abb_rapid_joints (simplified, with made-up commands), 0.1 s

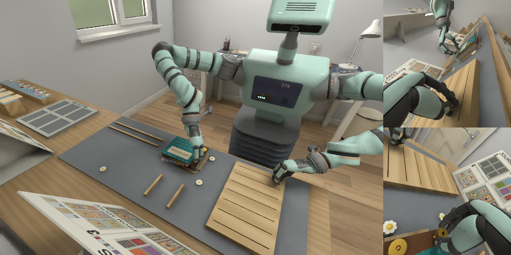R joints 106 78 -93 117 -114 47 -160, 537 -167 888, 0 0 -100, 79 62 0, 14, tips 12 26 104, 20 52 105, 5 53 105. L joints -65 143 60 121 140 14 -50, 481 96 858, 24 -34 -91, -51 76 -41, 0, tips 12 -43 101, 21 -40 103, 4 -34 102. Torso joints 149. Base. Camera 957 35 1345, -72 -38 -58, -48 88 2
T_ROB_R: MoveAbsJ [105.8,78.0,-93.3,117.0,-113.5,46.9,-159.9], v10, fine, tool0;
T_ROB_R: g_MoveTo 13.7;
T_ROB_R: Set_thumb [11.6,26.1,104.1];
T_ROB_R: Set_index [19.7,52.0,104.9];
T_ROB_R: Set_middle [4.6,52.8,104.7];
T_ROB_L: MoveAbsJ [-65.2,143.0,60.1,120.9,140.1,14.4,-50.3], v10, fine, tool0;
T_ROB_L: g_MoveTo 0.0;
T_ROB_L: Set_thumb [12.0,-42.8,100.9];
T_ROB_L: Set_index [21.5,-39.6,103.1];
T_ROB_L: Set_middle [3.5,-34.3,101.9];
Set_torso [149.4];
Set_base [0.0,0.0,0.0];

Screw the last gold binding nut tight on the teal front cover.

T_ROB_R: MoveAbsJ [105.5,77.5,-93.3,116.7,-114.0,46.7,-159.5], v30, fine, tool0;
T_ROB_R: g_MoveTo 0.0;
T_ROB_R: Set_thumb [12.4,36.1,101.2];
T_ROB_R: Set_index [18.8,46.4,103.1];
T_ROB_R: Set_middle [4.6,48.1,102.8];
T_ROB_L: MoveAbsJ [-66.0,143.3,60.5,120.5,139.6,14.3,-50.1], v40, fine, tool0;
T_ROB_L: Set_thumb [6.9,-36.4,102.7];
T_ROB_L: Set_index [21.9,-39.9,103.2];
T_ROB_L: Set_middle [0.5,-41.6,106.9];
